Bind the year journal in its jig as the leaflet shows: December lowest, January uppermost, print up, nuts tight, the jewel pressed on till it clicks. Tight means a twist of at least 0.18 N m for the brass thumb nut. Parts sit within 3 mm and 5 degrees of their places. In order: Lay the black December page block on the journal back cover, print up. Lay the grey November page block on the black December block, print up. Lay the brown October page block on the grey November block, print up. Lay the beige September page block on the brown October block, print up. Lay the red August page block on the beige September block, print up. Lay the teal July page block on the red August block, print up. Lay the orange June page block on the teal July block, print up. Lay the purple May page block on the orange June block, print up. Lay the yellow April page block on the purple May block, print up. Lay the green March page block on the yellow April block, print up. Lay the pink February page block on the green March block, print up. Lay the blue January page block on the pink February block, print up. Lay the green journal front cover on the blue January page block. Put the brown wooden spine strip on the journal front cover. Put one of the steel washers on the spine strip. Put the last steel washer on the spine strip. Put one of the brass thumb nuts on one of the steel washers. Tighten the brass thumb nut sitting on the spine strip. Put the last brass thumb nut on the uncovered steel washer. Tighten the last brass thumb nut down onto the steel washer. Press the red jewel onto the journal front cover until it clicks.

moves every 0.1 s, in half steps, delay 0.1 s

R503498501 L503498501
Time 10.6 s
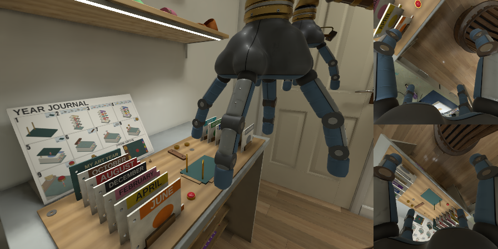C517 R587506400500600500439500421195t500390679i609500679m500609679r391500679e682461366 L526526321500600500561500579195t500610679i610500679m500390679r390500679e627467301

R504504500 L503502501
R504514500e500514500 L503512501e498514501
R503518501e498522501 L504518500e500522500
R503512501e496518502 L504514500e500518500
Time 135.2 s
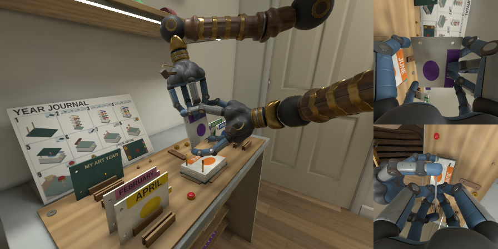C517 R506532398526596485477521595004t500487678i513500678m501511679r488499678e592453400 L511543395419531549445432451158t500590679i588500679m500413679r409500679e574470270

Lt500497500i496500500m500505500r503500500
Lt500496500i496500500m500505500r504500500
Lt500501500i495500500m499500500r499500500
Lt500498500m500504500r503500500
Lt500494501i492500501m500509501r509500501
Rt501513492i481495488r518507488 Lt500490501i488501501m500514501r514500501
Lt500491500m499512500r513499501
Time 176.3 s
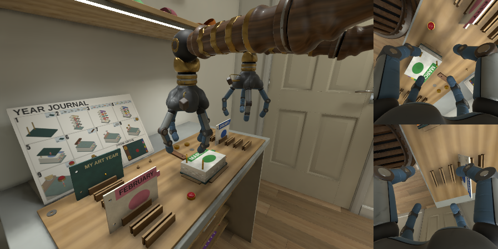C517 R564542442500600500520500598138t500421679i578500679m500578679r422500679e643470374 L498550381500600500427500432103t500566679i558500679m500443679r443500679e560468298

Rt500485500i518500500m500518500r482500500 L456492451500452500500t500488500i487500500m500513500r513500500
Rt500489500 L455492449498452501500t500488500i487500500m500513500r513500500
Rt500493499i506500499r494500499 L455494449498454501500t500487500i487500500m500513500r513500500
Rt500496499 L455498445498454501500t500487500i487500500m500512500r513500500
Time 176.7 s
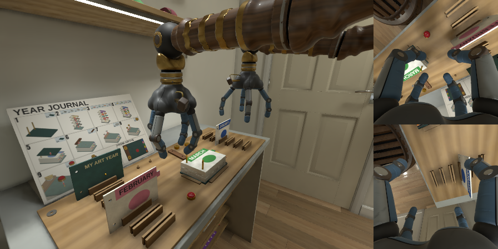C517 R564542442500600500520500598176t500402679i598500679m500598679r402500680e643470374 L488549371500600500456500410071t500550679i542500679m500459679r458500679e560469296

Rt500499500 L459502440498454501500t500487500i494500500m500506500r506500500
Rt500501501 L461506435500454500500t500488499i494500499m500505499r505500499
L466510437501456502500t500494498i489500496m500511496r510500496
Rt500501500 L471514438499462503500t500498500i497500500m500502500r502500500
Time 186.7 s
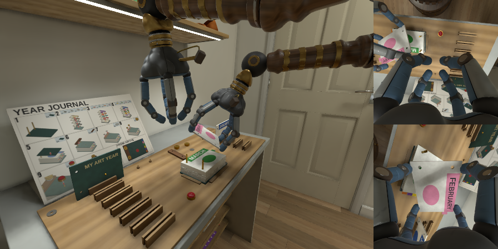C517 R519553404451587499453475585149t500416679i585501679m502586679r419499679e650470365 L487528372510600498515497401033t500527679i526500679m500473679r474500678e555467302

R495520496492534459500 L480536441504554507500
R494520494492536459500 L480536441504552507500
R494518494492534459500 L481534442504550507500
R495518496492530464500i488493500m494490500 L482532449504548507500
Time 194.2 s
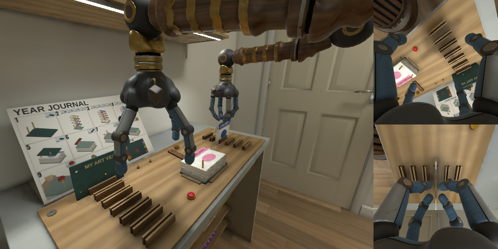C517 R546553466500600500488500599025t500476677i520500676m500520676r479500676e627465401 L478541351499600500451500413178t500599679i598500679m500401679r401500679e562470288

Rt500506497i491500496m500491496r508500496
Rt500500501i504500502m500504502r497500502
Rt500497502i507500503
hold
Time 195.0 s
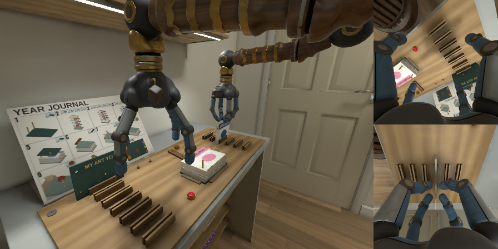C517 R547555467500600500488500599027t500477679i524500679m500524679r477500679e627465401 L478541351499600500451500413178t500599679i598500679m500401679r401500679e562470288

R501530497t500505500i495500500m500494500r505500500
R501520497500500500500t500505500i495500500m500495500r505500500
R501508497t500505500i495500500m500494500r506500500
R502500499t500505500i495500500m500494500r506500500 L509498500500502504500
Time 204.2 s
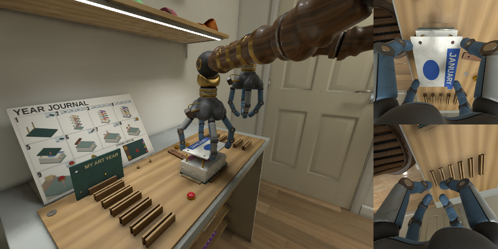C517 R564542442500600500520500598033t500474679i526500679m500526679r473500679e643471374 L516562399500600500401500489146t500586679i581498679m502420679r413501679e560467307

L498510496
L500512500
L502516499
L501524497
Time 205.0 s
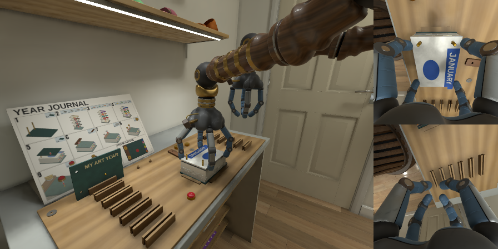C517 R564542442500600500520500598033t500474679i526500679m500526679r473500679e643471374 L516570398500600500401500489146t500586679i581498679m502420679r413501679e559466309

hold
Lt500494501i493504500m496507500r509496501
Lt500498500i498502500m498502500r503498500
L501496497t500501500i501500500m500499500r499500500
L501490497i501501500m499499500
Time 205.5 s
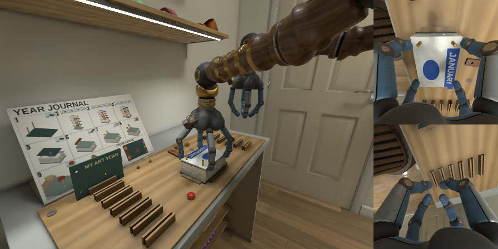C517 R564542442500600500520500598033t500474679i526500679m500526679r473500679e643471374 L516570398500600500401500489147t500587679i581498679m502420679r413501679e559466309

L501482497t500502500i502501500m499498500r498499500
L501466497t500502500i502501500m499497500r497499500
L501454497t500505500i507501500m499492500r494499500
L502468499t500506500i510501500m499489500r492499500
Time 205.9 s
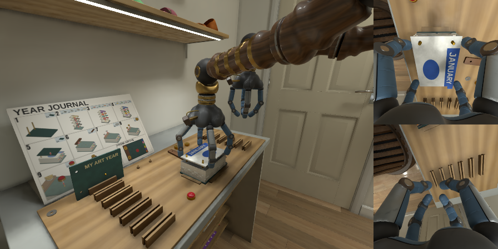C517 R564542442500600500520500598033t500474679i526500679m500526679r473500679e643471374 L516566398500600500401500489152t500589679i583498679m502418679r411501679e559467307

Lt500503500i508501500m499492500r495499500
Lm499496500r500500499
L499498498t500499500m499499500r503500500
Rt500497500i503500500m500503500r498500500 L499494498t500493500i499501500m499502500r501500500
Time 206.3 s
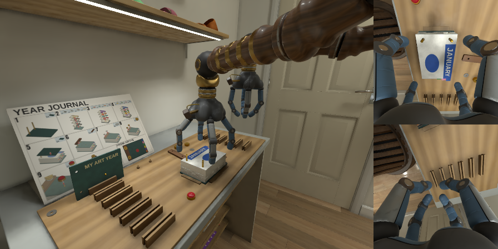C517 R564542442500600500520500598033t500474679i526500679m500526679r473500679e643471374 L516562398500600500401500489166t500594679i593499679m501408679r405500679e560467307

Rt500492500i508500500m500508500r492500500 L499482498500498500500t500487500i493501500m499508500r505500500
Rt500487500i513500500m500513500r487500500 L492468498500494500500i490501500m500511500r510500500
Rt500484500i517500500m500517500r483500500 L472458495500484500500i490500500m500511500r511500500
Rt500483500i518500500m500518500r482500500 L450458491500474500500t500497500i490500500m500511500r511500500
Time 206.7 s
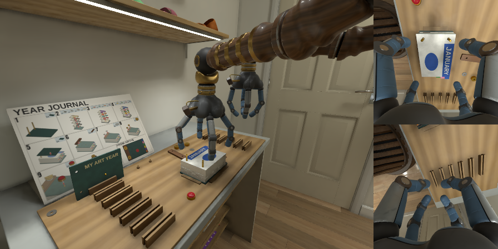C517 R564542442500600500520500598048t500465679i533500679m500533679r467500679e643471374 L515559398500600500401500487148t500582679i587500679m500415679r411500679e560467306

Rt500483500i519500500m500519500r482500500 L429470490500464500500t500497500i490500500m500511500r511500500
Rt500483500i518500500m500518500r482500500 L418484492500458500500t500496500i489500500m500512500r511500500
Rt500483500i518500500m500518500r482500500 L413490490500456500500t500494500i489500500m500512500r512500500
Rt500483500i518500500m500518500r482500500 L415490489500456500500t500492500i489500500m500512500r512500500
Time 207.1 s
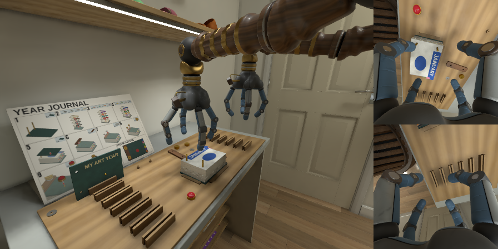C517 R564542442500600500520500598093t500443679i556500679m500556679r445500679e643471374 L500552397500600500407500462130t500578679i574500679m500428679r425500679e556466309

Rt500483500i518500500m500518500r481500500 L415490489500456500500t500492500i488500500m500512500r512500500
Rt500483500i518500500m500518500r481500500 L415490489499456503500t500489500i488500500m500512500r512500500
Rt500483500i518500500m500518500r482500500 L415490489499456503500t500488500i487500500m500513500r512500500
Rt500482500i518500500m500518500r482500500 L416490488501456502500t500488500i487500500m500513500r512500500
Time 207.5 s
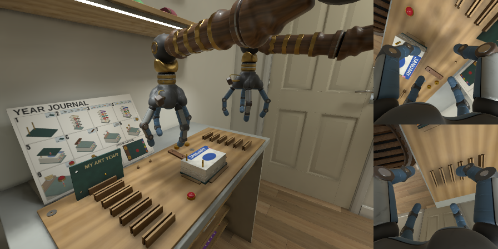C517 R564542442500600500520500598138t500421679i578500679m500578679r421500679e644471374 L481551395500600500425500433104t500567679i560500679m500443679r439500679e548462316

Rt500482500i518500500m500518500r482500500 L416490488501456502500t500488500i487500500m500513500r513500500
Rt500493500i513500499m500513499r487500499 L414492487500454500500t500488500i486500500m500513500r513500500
Rt500494499 L416492484500454500500t500487500i486500500m500513500r513500500
L420494477499454503500t500487500i487500500m500506500r513500500
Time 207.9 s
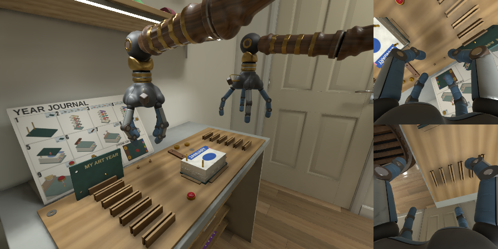C517 R564542442500600500520500598181t500400679i600500679m500600679r399500679e644471374 L462549392501600500453500412072t500551679i544500680m500459679r455500679e537456323

Rt500497500r499500500 L426498463499452503500t500487499i493500499m500506499r506500499
Ri501500500 L437502450501450502500t500488500i495500499r506500500
L451506442499454503500t500498499i493500498m500508498r506500498
L466508441499462503500t500493496i483500493m500517493r518500493
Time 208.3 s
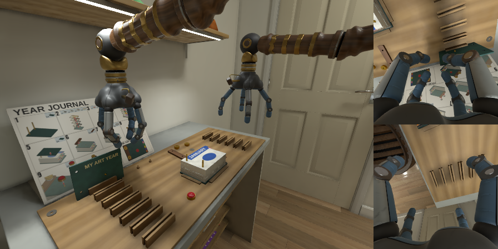C517 R564542442500600500520500598186t500397679i603500679m500602679r397500679e644471374 L445549385500600500488500401047t500534679i532500679m500467679r466500679e527451326

L479508452501472502500t500497499i497500499m500502499r503500499
L489506467500482500500t500491497i492500496m500507496r508500496
L496502484498492501500t500487495i487500493m500512493r513500493
Lt500505502i507500503m500494503r494500503
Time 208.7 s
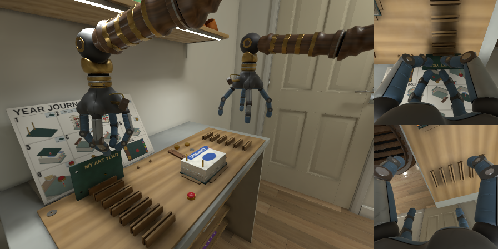C517 R564542442500600500520500598186t500397679i603500679m500602679r397500679e644471374 L440551375500600500510500401032t500528676i523500676m500476675r476500676e525451323

Lt500508505i513500506m500488506
hold
hold
Lr498500501
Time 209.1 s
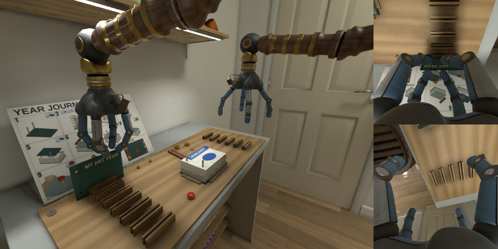C517 R564542442500600500520500598186t500397679i603500679m500602679r397500679e644471374 L439552375500600499511499401040t500531679i528500678m500471678r471500678e526451323

L493498495t500494499i495500500m500504500r504500500
L475502491i495500500r504500500
L462508489502500499500t500495500i495500500m500505500r505500500
L461516491t500496500i495500500m500505500r505500500
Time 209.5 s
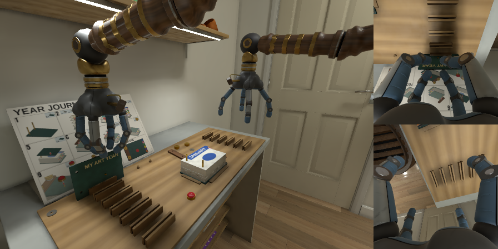C517 R564542442500600500520500598186t500397679i603500679m500602679r397500679e644471374 L437552374500600499511499401034t500526678i527500679m500473679r473500679e523450323

L473524492t500496500i495500500m500504500r505500500
L490528494501498502500t500495500i495500500m500505500r505500500
L503524496t500496500i494500500m500505500r505500500
L506510499t500496500i494500500m500505500r505500500
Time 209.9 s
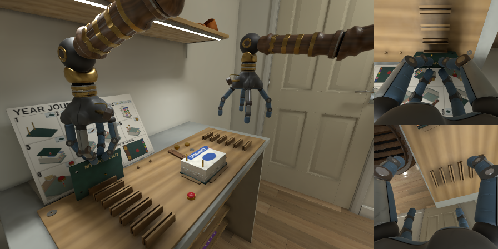C517 R564542442500600500520500598186t500397679i603500679m500602679r397500679e644471374 L430558372501600500512500401024t500521679i521500679m500478679r478500679e513442325

R495496491 Lt500495500i494500500m500505500r505500500
R482494478502496504500 L502498499i494500499m500505500r505500500
R468492465501494506500 Lt500495500i494500499m500505500r506500500
R460490455501492506500 Lt500495500i499500499m500506499r503500499
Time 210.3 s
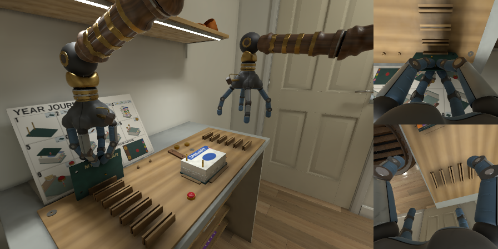C517 R562541440499600501519500598186t500397679i603500679m500602679r397500679e644471373 L430560372500600500512500401012t500516679i515500679m500483679r484500679e511441325

R456490451504492507500 L505488497t500499499i497500498m500503498r503500498
R455490449502492508500 L505466497t500495496i490499494m500510494r510501494
R456490451502490508500 L512448510t500490493i482499490m501516490r518501490
R456488451503490510500 L529442530t500487492i479499487m501520488r521501487e539516513
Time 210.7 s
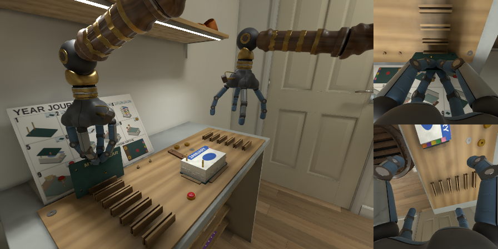C517 R552539430494600502513499599186t500397679i603500679m500602679r397500679e644471372 L430557372500600501512501401008t500514678i513501679m499486679r486499679e514444325

R458490452505486513500 L549446549499498498500i480499488e540512524
R457490450507478521500 L566454560498494496500m502518489r519502489
R463490456508470528500 L581466554497486490500i481498488r518502489
R469492464511464533500e535494452 L591474542498474483500
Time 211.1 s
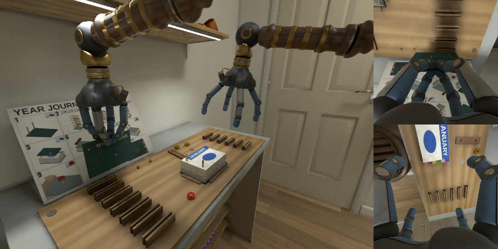C517 R541537419484599505501496600186t500397679i603500679m500602679r397500679e646471369 L440546382501600500514500401005t500513678i511501678m499488678r488499678e525449327

R478496471513460536500 L597480532497466477500
R486498478511460537500 L601482528496464475500
R492498486511460537500 L601484528496462475500
R495498491513462536500 L602486525495462473500
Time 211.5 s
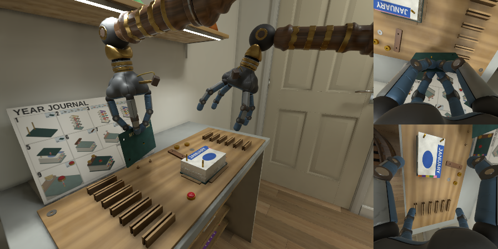C517 R534536412459591504475485596186t500397679i603500679m500602679r397500679e655469359 L460541390514599500536495407005t500513678i511501678m499488678r488499678e534451330

R499500494514462538500 L602484525495462473500i481497488m503517489r518503488
R500502496513462536500 L601484528496462475500
R497502495513460536500 L602484525496462475500
R494502494513460536500 L603484522495462473500
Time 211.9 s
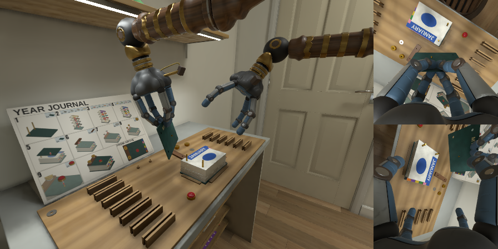C517 R532536410436577496455467583186t500397679i603500679m500602679r397500679e662468354 L482538396531595503559483421005t500513678i511501678m499488678r488499678e542454330

R490506494512462535500 L598486522495464473500
R486508494512464535500 L591488522497466477500m504517489r518504489
R480510492509470529500 L577488518498470479500e536510495
R475514491505482518500 L560490511498478483500
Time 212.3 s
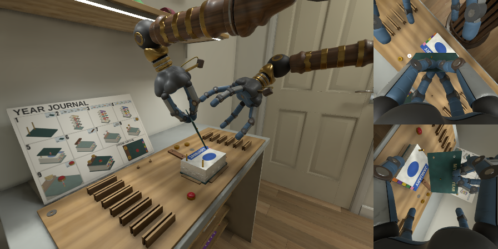C517 R529536409422559481444446563186t500397679i603500679m500602679r397500679e663468358 L504534401545589510574470440005t500513678i511501678m499488678r488499678e551458327

R480512492502492508500 L538494507499486489500
L516498500
R500500496 L504498498
L502498499501500497500i481496488r518505489
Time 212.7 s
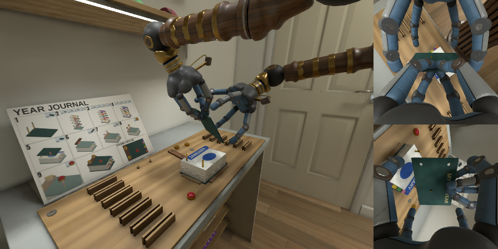C517 R525538408419553476444440557186t500397679i603500679m500602679r397500679e660469362 L513533403550586514578463450005t500513678i511501678m499488678r488499678e556460325

hold
hold
R490508494t500505500i494500500m500495500r505500500 L501498497
R479516491498500501500
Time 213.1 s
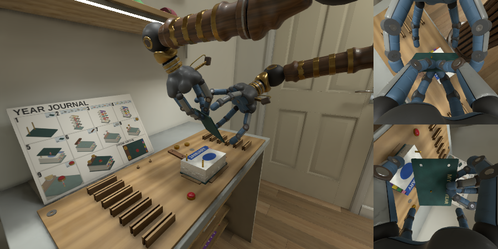C517 R525539407419553476444440557186t500397679i603500679m500602679r397500679e660469362 L513533404551585515578462450005t500513678i511501678m499488678r488499678e556460326

R476518490t500504500i495500500m500495500r505500500 Lt500487492m505517489r518506489
R482516492501500502500t500502500i495500500m500495500r505500500
R490508494i495500500m500495500r505500500
R498502496t500502499i495500500m500495500r505500500
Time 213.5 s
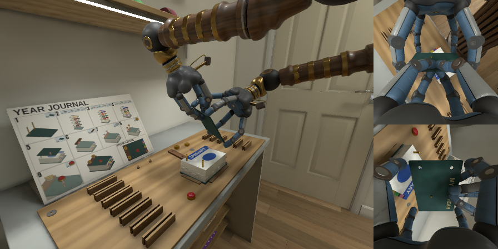C517 R520543406418552476444440557174t500402679i596500679m500596679r404500679e657470364 L513533404551585515578462450005t500513678i511501678m499488678r488500678e556460326

Rt500503499i494500500m500495500r505500500
Rt500504500i499500500m500495500r505500500
Rt500504500m500500501r505500500
Rt500504500m500501500r501500500 Lm506517490r518507489
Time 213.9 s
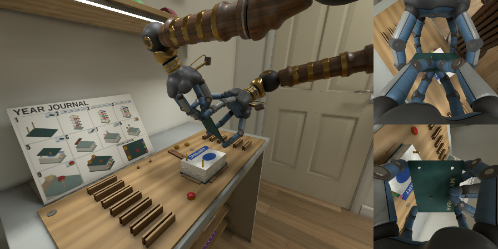C517 R520543406418552476445440557165t500406679i591500678m500591679r410500679e656470364 L513533404551585515578462450005t500513678i511501678m499488678r488500678e556460326

Rt500504500
Rt500504500
Rt500504500
Rt500500501i495500501m500495501r505501501
Rt500503501i490499501m500489501r510501501
Rt500507501i485499502m499485502r514500501
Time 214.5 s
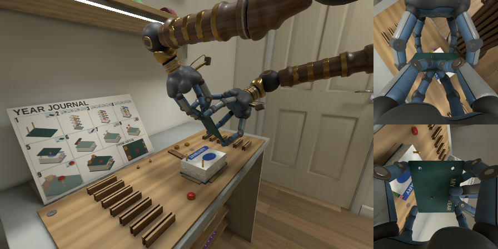C517 R520543406418552476445440557161t500411679i591501679m501592679r412500679e656470364 L513533404551585515578462450005t500513678i511501678m499488678r488500678e556460326

Rt500508500
Ri488498501r512502500
Ri490496501r512504501
Rt500507501i490495501 Li481495488m507516490r517508489
R503498496500500500500m497489501r511504501 Lt500490494i485496491m504512492r513504492
Ri489494501 Lt500497498i495499497m502504497r505502497
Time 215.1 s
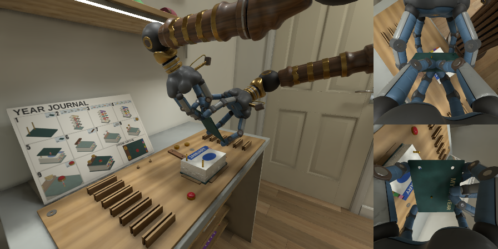C517 R520543406418552476445440558156t500413679i588503679m502589679r414498679e656470364 L513533403551585515578462450005t500513678i511501678m499488678r488500678e556460326

L499492498501500502500t500501500i501500500m500499500r499500500
L491478496498500510500t500501500i501500500m500499500r499500500
L481462490496502518500t500501500i502499500m501499500r499500500
Ri489493501m495489501r511505501 L469456476497516524500t500502499i502499499m501498499r498500499
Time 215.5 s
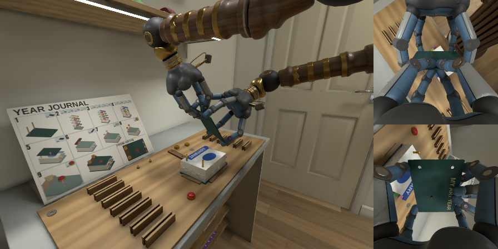C517 R520543406418552476445440558156t500413679i588502679m502589679r414498679e656470364 L511530403546587514579466450010t500515678i513502679m499486678r485499679e557460325

R502500499500502500500 L461460462499530528500t500505500i507499500m501494500r494501500
R499502498498508492500 L459474454502542526500t500511501i512499501m500488501r489501501
R497508495497514481500 L459486449502550521500t500509501
R495512491495522473500 L459494445503554519500m500493501r493500501
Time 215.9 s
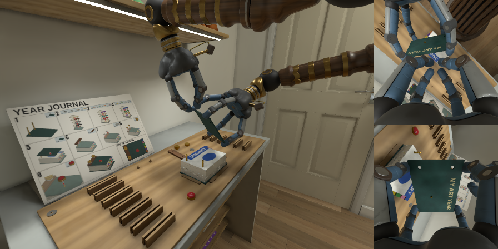C517 R520544406420555478444443561156t500412679i588501680m502588679r414498679e657470364 L502523395531595505570481431025t500523679i522500678m500478678r478500679e557462321

R495516491493528465500i489492500 L462494446505554518500t500502500i503500500r497500500
R495516491493532461500e481502494 L466498445505552518500
R496516493494532460500t500507500m494489500r511506500 L470504448504552516500i501500500
R495518496494534460500 L473510449505552513500
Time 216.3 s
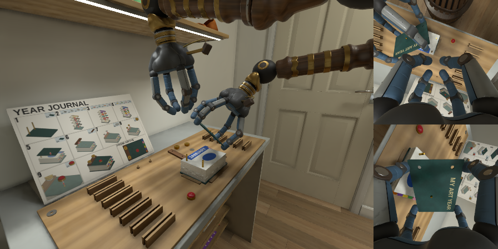C517 R519549404433574490446462575157t500412679i588501679m502588679r414498680e655470362 L493523383518598499538492408033t500527679i526500679m500474679r474500679e556464314

R494520494493534458500 L474516448506554511500
R494520494493534458500m493490501 L476524447505554509500
R494520494493534458500 L480528450505556509500
R493520495493534458500 L482530449504556507500
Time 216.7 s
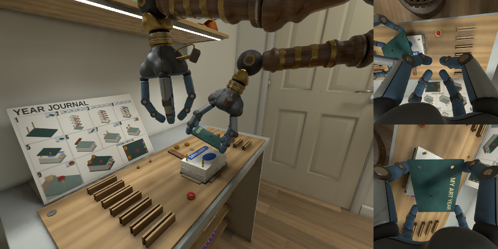C517 R519554403458591500458481589157t500411679i588500679m502588679r414498679e647471368 L487527372510599497498498400033t500527679i526500679m500474679r474500679e557467305

R494520497492534459500 L482532449504556507500
R495520496492532459500 L483532450504556507500
R495518496492530464500 L483532448504554507500
R497512495494522472500 L484530449505552504500
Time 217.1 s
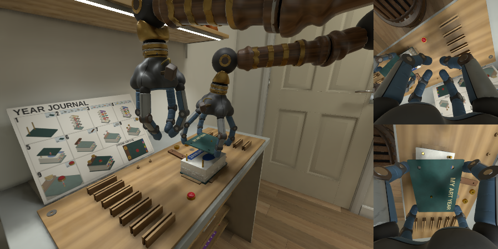C517 R518559403487599502479495598157t500412679i588500679m502588679r414498679e631469382 L482535361504600497456499410033t500527679i526500679m500474679r474500679e559469297

R499506498494514480500 L486528453505550504500
R502502499497508490500 L489522463503540505500
R502500499498504496500m492490501 L493514474503526505500
L498506488502514504500
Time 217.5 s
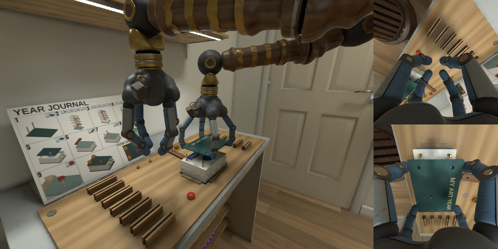C517 R518561402500600501489499599157t500412679i588500679m502588679r414498679e619466389 L479541352501600500429500430033t500527679i526500679m500474679r474500679e562470290

hold
hold
hold
L502498499
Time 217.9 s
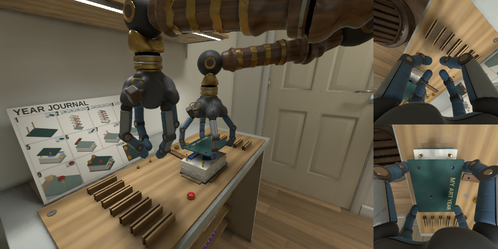C517 R518561402500600500489500599157t500412679i588500679m501588679r414498679e619466389 L478541351500600500426500432033t500527679i526500679m500474679r474500679e562470288

hold
R503498501
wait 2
R503498501
Rr511507501
R499500494
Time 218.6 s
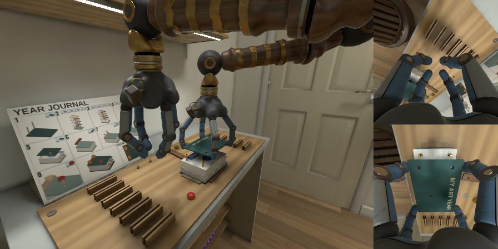C517 R518561403500600500489500599157t500412679i588500679m501588679r414498679e619466389 L478541351500600500426500432033t500527679i526500679m500474679r474500679e562470288

R493506483502500499500
R488510477
R490512481503498501500
R494510489
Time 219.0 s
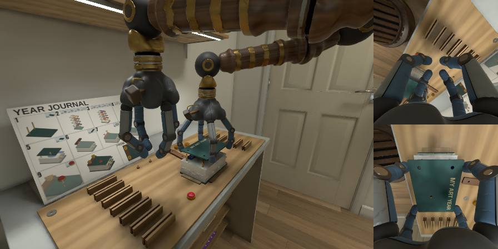C517 R516563399501600501489499599157t500412679i588500679m501588679r414498679e616466389 L478541351500600500426500432033t500527679i526500679m500474679r474500679e562470288

R500508496
R502508499
R504512498
R503516501
